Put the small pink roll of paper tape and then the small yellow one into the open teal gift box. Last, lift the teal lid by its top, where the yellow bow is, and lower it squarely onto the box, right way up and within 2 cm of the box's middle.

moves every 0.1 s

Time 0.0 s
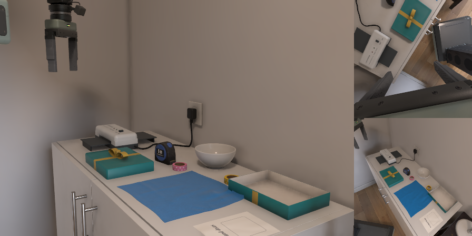C510 R404510527500600500478500402110e400443502

hold
R500501500
R500505500e500506500
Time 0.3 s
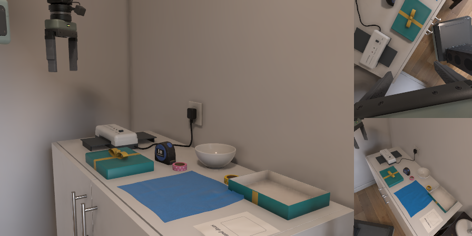C510 R404511527500600500478500402110e400443502

R500511500e500511500
R500517500e500517500
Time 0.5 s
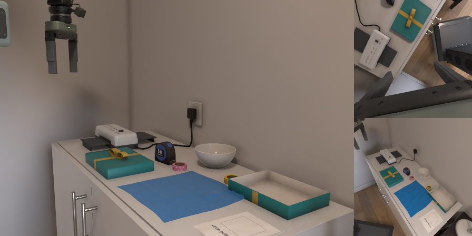C510 R404513527500600500478500402110e400445502

R500523500e500521500
R500527500e500523500
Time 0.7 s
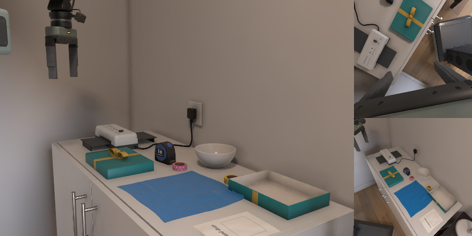C510 R404517527500600500478500402110e400450502

R500530500e500523500
R500530500e500523500
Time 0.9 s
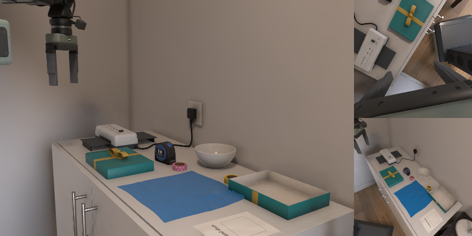C510 R404522527500600500478500402110e400455502

R500529500e500523500
R500530500e500523500
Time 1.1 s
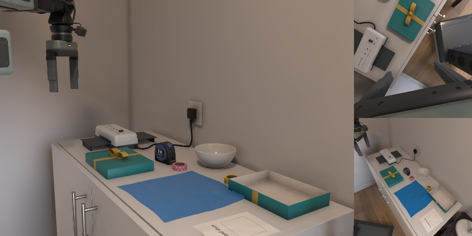C510 R404527527500600500478500402110e400460502

R500529500e500523500
R500529500e500523500
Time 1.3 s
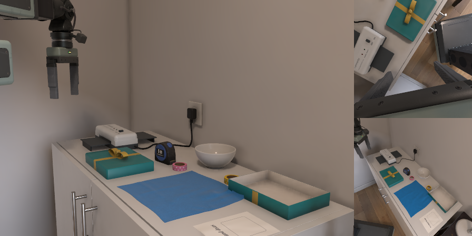C510 R404532527500600500478500402110e400465502

R500530500e500523500
R500529500e500523500
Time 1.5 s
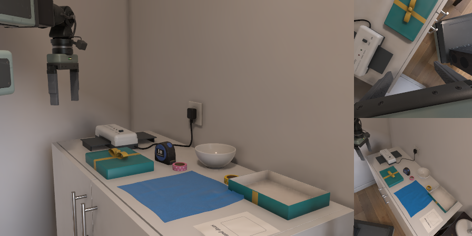C510 R404537527500600500478500402110e400470502

R500530500e500523500
R500529500e500523500
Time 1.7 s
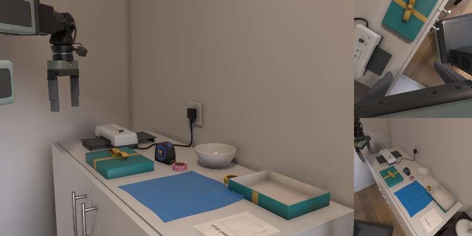C510 R404542527500600500478500402110e400475502

R500530500e500523500
R500529500e500523500
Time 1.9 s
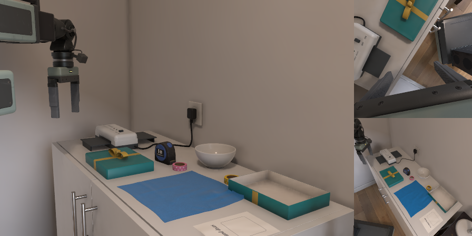C510 R404547527500600500478500402110e400480502

R500530500e500523500
R500529500e500523500
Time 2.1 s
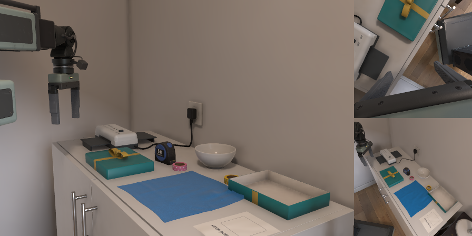C510 R404552527500600500478500402110e400485502

R500527500e500523500
R500523500e500523500
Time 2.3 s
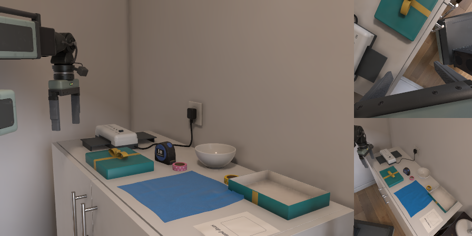C510 R404557527500600500478500402110e400490502

R500515500e500516500
R500506500e500506500
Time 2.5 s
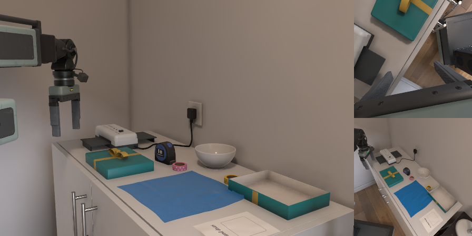C510 R404561527500600500478500402110e400494502

hold
hold
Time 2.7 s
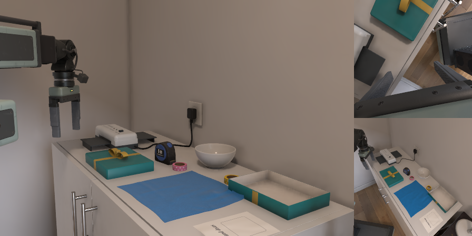C510 R404561527500600500478500402110e400494502

R512500496500501500495
R525500493500502500486
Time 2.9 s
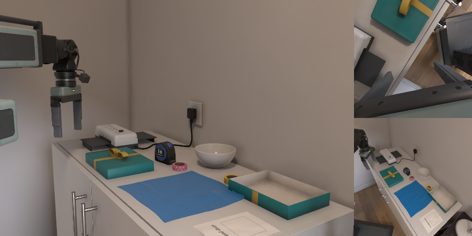C510 R407561526500600500477500403110e401494502

R540500489500503500500
R550500486500503500477
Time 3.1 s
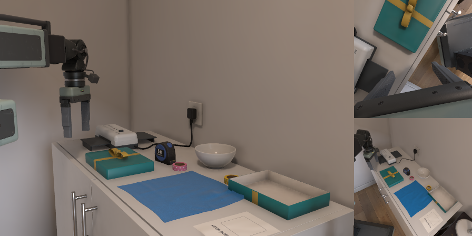C510 R416561524500600500475500403087e408494500

R555500484500503500500
R556500484500504500491
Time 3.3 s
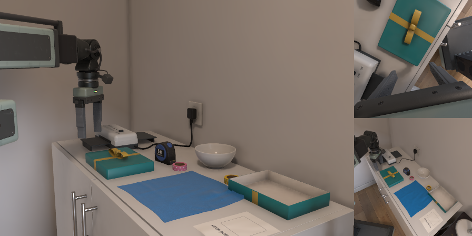C510 R427561521499600501473500404078e417494497

R556500484500504499500
R556500484500504499491
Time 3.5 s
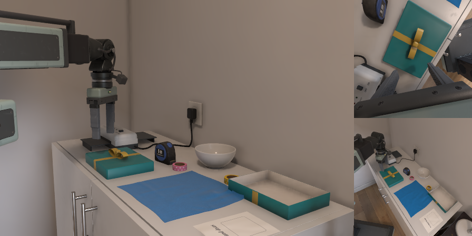C510 R439561517499600501470500405069e427494495

R556500484499504499500
R556500485499504499495
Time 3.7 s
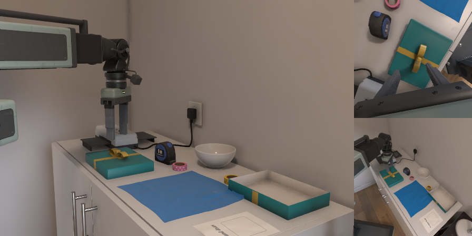C510 R451561514499600500467500406064e437494492

R556500485500504499500
R556500484500504499500
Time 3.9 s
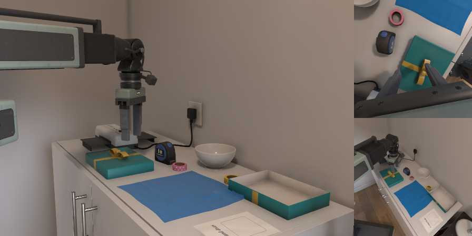C510 R462561511499600501464500407064e447494490

R556500484500503499500
R555500485500503499500
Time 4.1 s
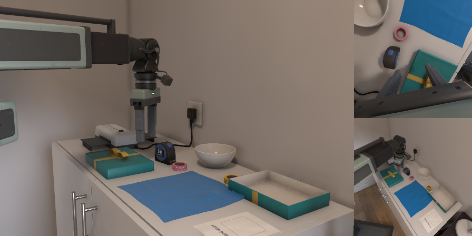C510 R474561508499600501462500407064e457494488

R556500485500504499500
R554500485499504499500
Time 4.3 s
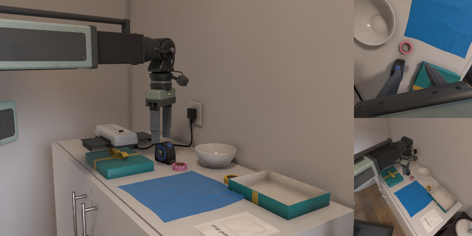C510 R486561504499600501459500409064e467494486

R544500488499503499500
R531500491500502499500
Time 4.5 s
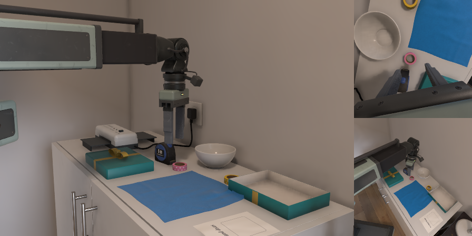C510 R494561502500600500458500409064e476494484

R516500495
hold
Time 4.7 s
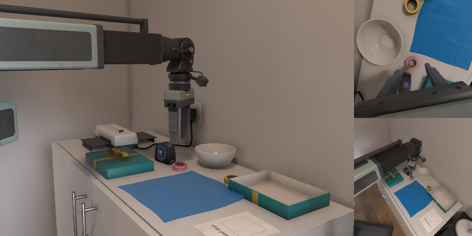C510 R497561501500600501457500410064e480494483

hold
hold
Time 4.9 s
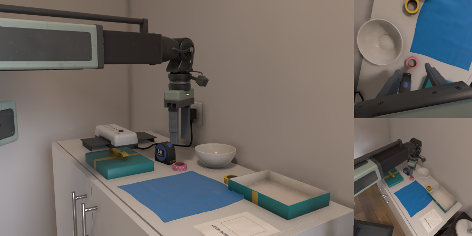C510 R497561501500600500457500410064e480494483

hold
R500505500e501505501
R500512500e501512501
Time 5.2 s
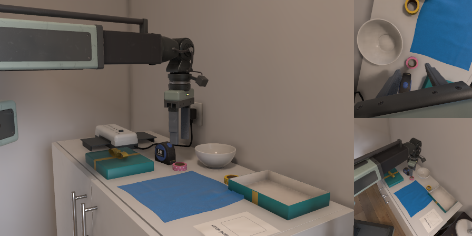C510 R497562501500600500457501410064e480495483

R500521500e501519501
R500527500e501523501
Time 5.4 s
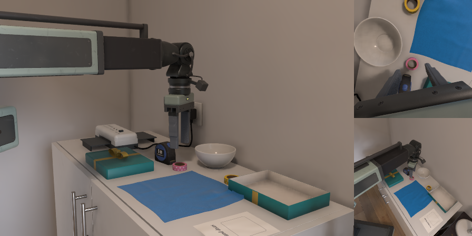C510 R497565501500600500457500410064e480498483

R500530500e501524501
R500530500e501523501
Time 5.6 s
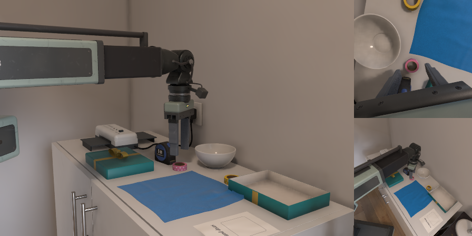C510 R497571501500600500457500410064e480504483

R500529500e501523501
R500528500e501523501
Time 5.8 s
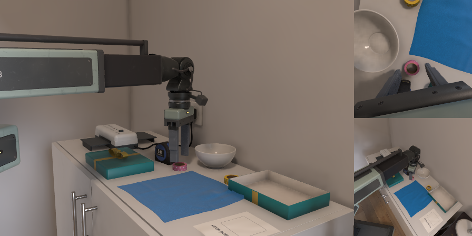C510 R497576501500600500457500410064e480508483

R500525500e501523501
R500517500e501517501
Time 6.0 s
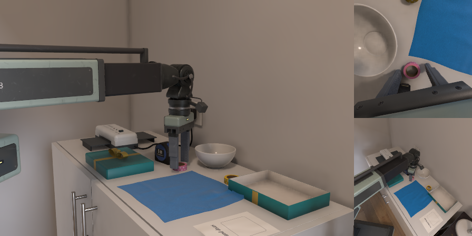C510 R497581501500600500457500410064e480513483

hold
hold
